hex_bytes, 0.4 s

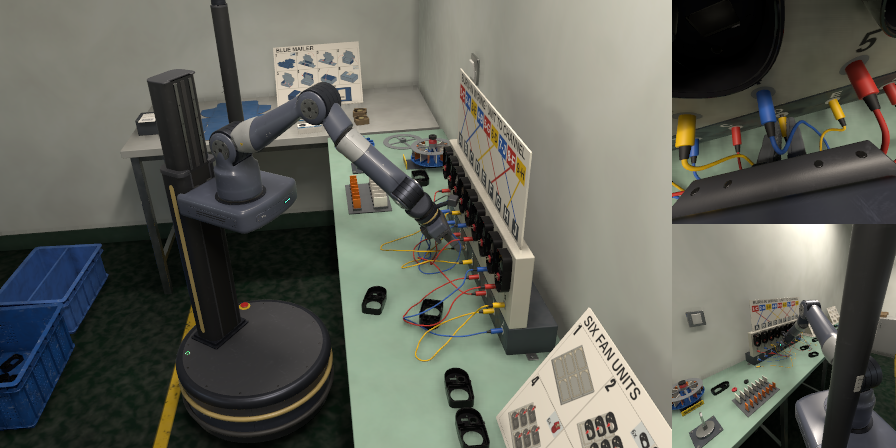R 283 907 1438, 63 78 3, 5 0 -100, 10. Base. Camera 956, -3 49 87, 100 6 0

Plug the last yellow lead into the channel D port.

839804830800800800FFF800800800
